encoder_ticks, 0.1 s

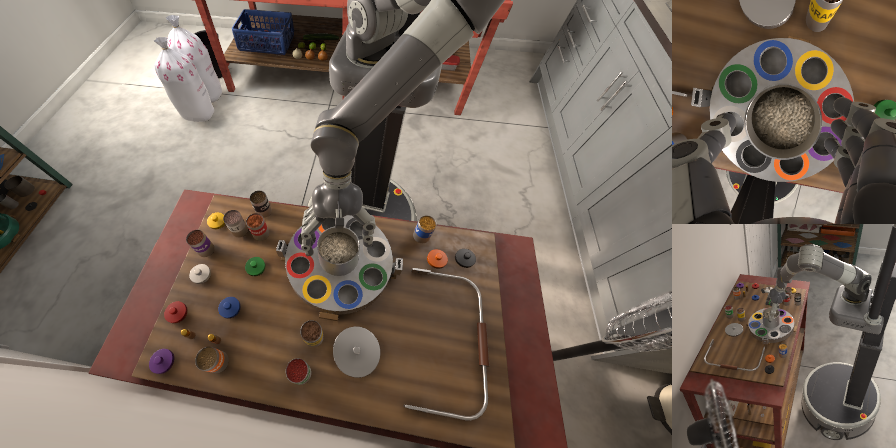R joints -55 51 -59 130 84 50 -15, 539 41 150, 30 9 -95, 29 -96 0, 125, tips 0 -75 176, 30 71 179, 0 73 178, -30 70 179. Torso joints 888. Base. Camera 872 148 834, -48 -16 -87, -29 96 -2
1427,2625,1371,3530,3004,2612,1874,125,0,-75,176,30,71,179,0,73,178,-30,70,179,888,0,0,2048

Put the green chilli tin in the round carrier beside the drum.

1423,2617,1354,3514,2962,2621,1902,123,0,-74,176,30,72,178,0,72,178,-30,71,178,887,0,0,2048
